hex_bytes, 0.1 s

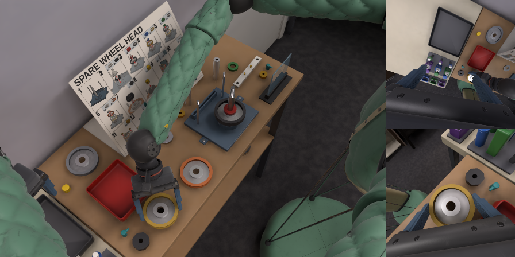R -102 1004 364, 16 83 -53, -96 0 -29, 98. L -332 718 251, 0 100 0, 47 0 88, 110. Camera 1903, -1 84 54, 100 1 0

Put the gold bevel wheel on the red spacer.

82676D6F88008008003347FE7FE8008008007FF000
